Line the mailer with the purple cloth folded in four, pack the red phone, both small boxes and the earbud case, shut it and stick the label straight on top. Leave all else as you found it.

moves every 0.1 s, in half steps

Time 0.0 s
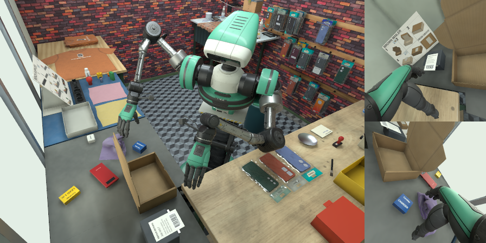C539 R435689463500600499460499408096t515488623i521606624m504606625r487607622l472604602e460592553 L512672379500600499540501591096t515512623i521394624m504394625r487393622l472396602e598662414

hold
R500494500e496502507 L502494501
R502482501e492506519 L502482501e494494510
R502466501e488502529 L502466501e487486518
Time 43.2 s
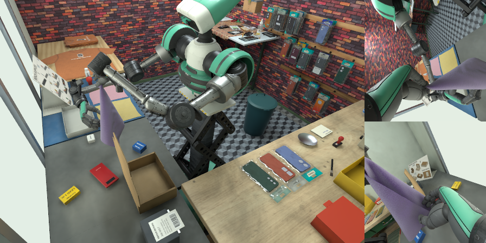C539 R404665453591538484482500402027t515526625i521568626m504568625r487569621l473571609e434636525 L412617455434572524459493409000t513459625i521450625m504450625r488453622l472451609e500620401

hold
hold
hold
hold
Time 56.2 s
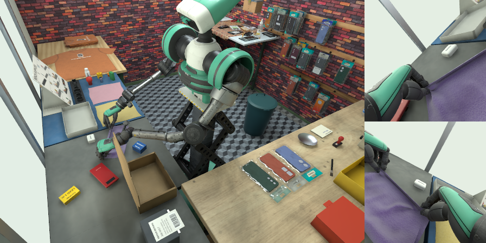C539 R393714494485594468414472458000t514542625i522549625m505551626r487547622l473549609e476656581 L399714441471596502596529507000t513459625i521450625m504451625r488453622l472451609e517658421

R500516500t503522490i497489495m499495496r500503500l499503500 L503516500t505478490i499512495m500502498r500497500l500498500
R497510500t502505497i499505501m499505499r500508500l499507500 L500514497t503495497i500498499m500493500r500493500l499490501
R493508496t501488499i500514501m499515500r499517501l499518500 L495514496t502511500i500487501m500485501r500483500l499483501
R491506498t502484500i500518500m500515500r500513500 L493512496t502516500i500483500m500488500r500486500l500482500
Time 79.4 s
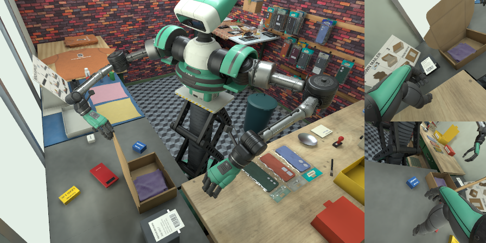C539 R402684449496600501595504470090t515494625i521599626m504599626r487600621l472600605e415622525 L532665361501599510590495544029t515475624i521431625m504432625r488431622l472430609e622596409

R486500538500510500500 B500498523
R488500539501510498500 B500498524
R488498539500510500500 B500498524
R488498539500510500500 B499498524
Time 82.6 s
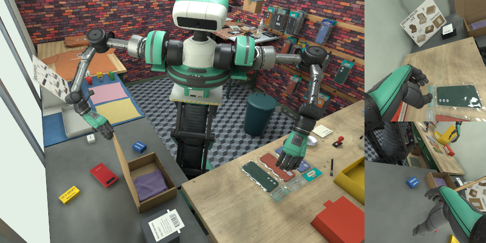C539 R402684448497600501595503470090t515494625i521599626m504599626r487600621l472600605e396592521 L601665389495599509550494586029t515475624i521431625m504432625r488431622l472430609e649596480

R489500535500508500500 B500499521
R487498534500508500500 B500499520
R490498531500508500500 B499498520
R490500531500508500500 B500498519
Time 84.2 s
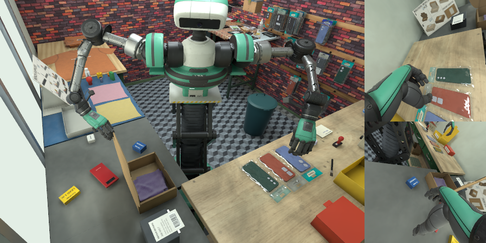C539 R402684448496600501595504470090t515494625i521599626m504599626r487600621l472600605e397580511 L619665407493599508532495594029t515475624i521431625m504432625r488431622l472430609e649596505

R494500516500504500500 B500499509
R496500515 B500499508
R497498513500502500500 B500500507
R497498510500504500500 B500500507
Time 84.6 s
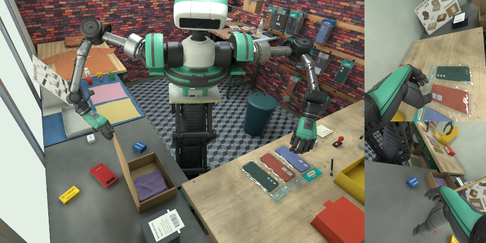C539 R402684448496600501595504470090t515494625i521599626m504599626r487600621l472600605e397579510 L621665409493599508530495595029t515475624i521431625m504432625r488431622l472430609e649596508

R498500509 B500499506
R496500507 B500499505
R495500506 B499500504
R496500505500502500500
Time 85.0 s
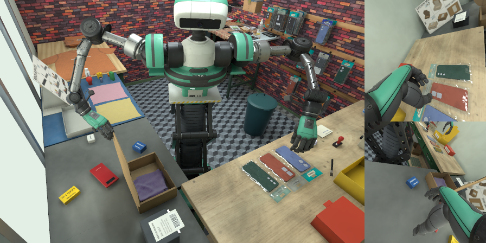C539 R402684448496600501595504470090t515494625i521599626m504599626r487600621l472600605e397578509 L622665411493599508529494596029t515475624i521431625m504432625r488431622l472430609e648596510

B500500502
R500498503
hold
hold
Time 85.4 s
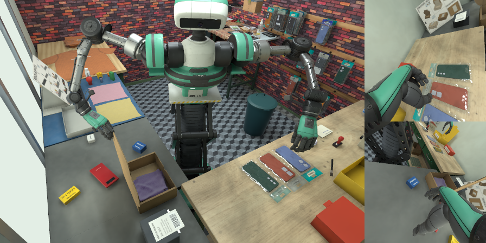C539 R402684448496600501595504470090t515494625i521599626m504599626r487600621l472600605e397578509 L623665412493599508528495596029t515475624i521431625m504432625r488431622l472430609e648596511

R500500500
hold
hold
hold
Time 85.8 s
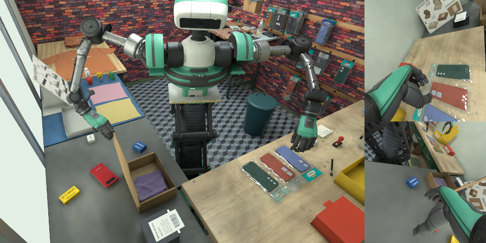C539 R402684448496600501595504470090t515494625i521599626m504599626r487600621l472600605e397578509 L622665412493599508528495596029t515475624i521431625m504432625r488431622l472430609e648596511

R502504473501486498500t500502500r500499500l500499501
R504508446501472498500t500507502i499497501m500498500
R501510430504464498500t500502500i500499500m500499500
R492508428504464498500t500507501i500496501m500498500
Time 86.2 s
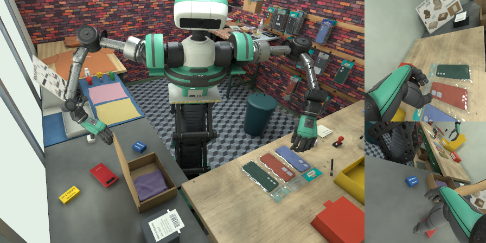C539 R402686437497600502599503490084t515498626i521597626m504598626r487599621l472599605e394585501 L622665412493599508528495596029t515475624i521431625m504432625r488431622l472430609e648596511

R484504426501466498500t500512501i500494501m500497500
R480504428501466498500t500516501i500492501m500496500
R479506435501466498500t500493499i500504499m500501500
R479510441500464500500t500487498
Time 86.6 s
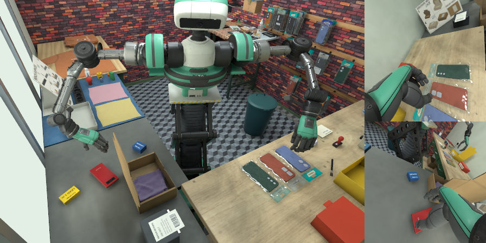C539 R398687423498600503599501515075t515505626i521594627m504596626r487599621l472599605e392598486 L622665412493599508528495596029t515475624i521431625m504432625r488431622l472430609e648596511

R484514447498464499500
R492518454498466499500i500502499
R501520464500466500500
R509522471500466500500
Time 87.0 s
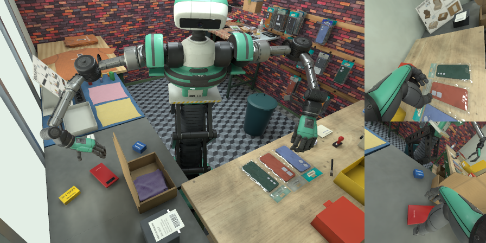C539 R397691414499600502592500539087t515496625i521598625m504598626r487599621l472599605e395608473 L622665411493599508528494596029t515475624i521431625m504432625r488431622l472430609e648596511

R519524477498464499500
R525526482498464499500
R530526483498466499500
R530524483498466499500
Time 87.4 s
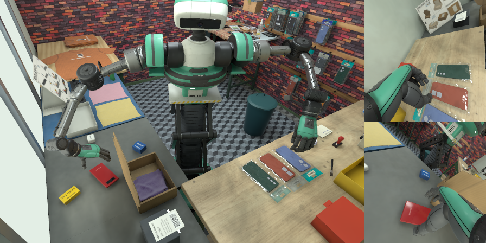C539 R402696410500600501579499561087t515495625i521598625m504598626r487599621l472599605e399615465 L622665411493599508528494596029t515475624i521431625m504432625r488431622l472430609e648596511

R527522481498466499500
R522520480497468500500
R514512486499480502500
R507504495500492500500
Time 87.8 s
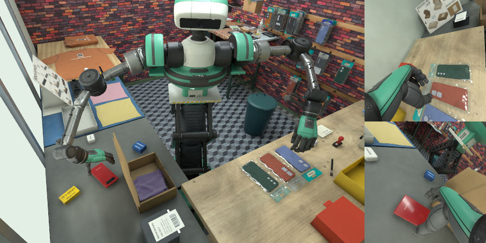C539 R406700406500600500566500575087t515495625i521598625m504598626r487599621l472599605e402619460 L622665411493599508528494596029t515475624i521431625m504432625r488431622l472430609e648596511

hold
hold
R504536501500498500500i500499500r500499500
R509570502500496500500t500504501i500497501m500499500
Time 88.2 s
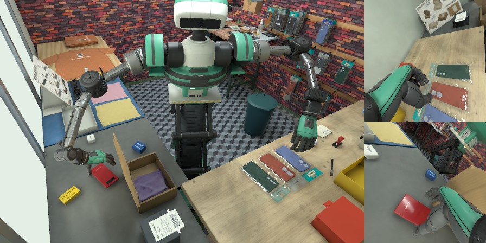C539 R407705407500600500565500576087t515495625i521598625m504598626r487599621l472599605e403620459 L622664412493599508528495596029t515475624i521431625m504432625r488431622l472430609e648596511

R509576502500496500500t500501500i500499500
R503558500
R500532500
hold
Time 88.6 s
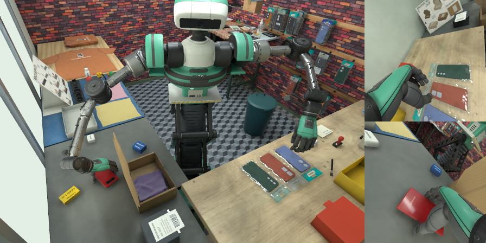C539 R408715407500600500564500577085t515497625i521597625m504597626r487598621l472599605e408627455 L622665411493599508528494596029t515475624i521431625m504432625r488431622l472430609e648596511

hold
Rt500502500i500497500m500498500r500497500
Rt500507500i500491500m500492500r500491500l500496502
Rt500511500i500487500m500489500r500487500l500493503
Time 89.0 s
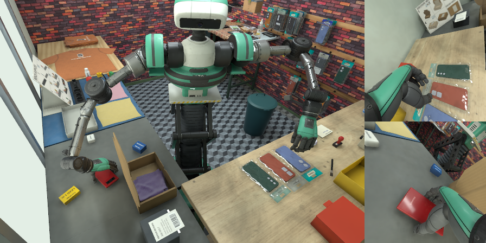C539 R407715407500600500564500577076t515501625i521591625m504592626r487592621l472597606e408627455 L622665411493599508528495596029t515475624i521431625m504432625r488431622l472430609e648596511

Rt500511500i500488500m500488500r500487500l500492503
Rt500509500i500499500m500495500r500495500l500490502
Rt500498500m500499500r500501500l500492501
Rt500507500i500496500m500499499r500499500l500493500
Rt500516500i500490500m500496499
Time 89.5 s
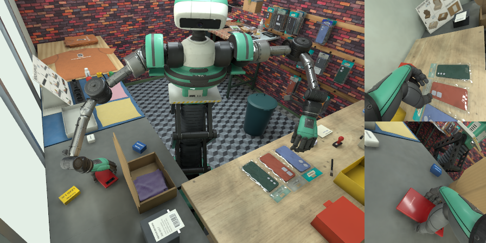C539 R407715407500600500564500577066t516505625i521586625m504586625r487586621l472583609e408627455 L622665411493599508528494596029t515475624i521431625m504432625r488431622l472430609e648596511

Rt500523498i499487499m500494499r500497500
Rr500497500
Rt500522498i500487499m500493499l500499500
Rr501496500
hold
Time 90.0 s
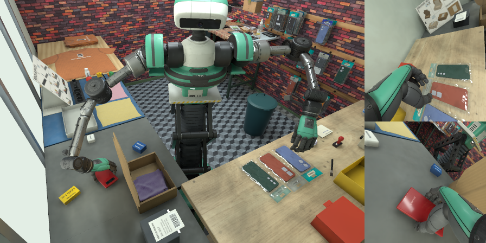C539 R408715407500600500564500577063t516507625i521585625m504585625r487586621l472582609e408627455 L622665411493599508528494596029t515475624i521431625m504432625r488431622l472430609e648596511

R500496500
R497476500
R496452499500502500500
R490434502500510500500e471460522
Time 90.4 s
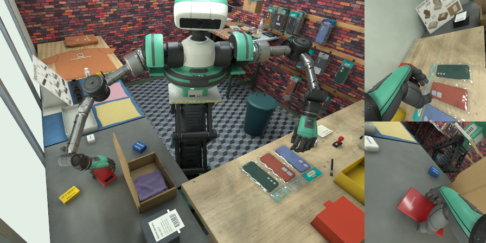C539 R407709406500600500565500576063t516507625i521585625m504585625r488586621l472582609e406624457 L622665411493599508528494596029t515475624i521431625m504432625r488431622l472430609e648596511

R485432508500516500500e470458527
R488454508500514500500
hold
hold
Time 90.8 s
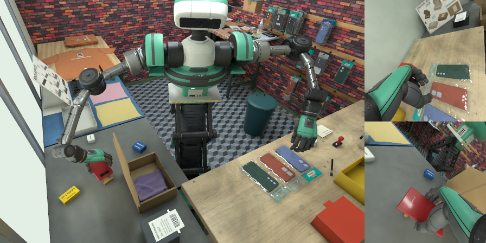C539 R405701408500600500571500571063t516507625i521585625m504585625r488586621l472582609e402618461 L622665412493599508528495596029t515475624i521431625m504432625r488431622l472430609e648596511

hold
B500500499
B501501491
B501503477
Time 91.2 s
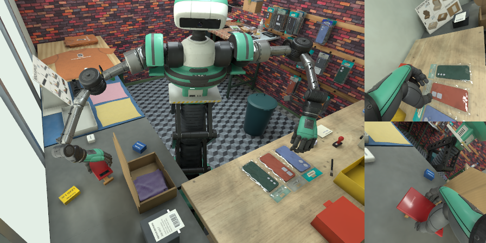C539 R404701409500600500572500570063t516507625i521585625m504585625r488586621l472582609e402618462 L621664410493599508530495595029t515475624i521431625m504432625r488431622l472430609e648596510

Rt498522498m501494499 B502505460
B503507446
B504508436
B504509431
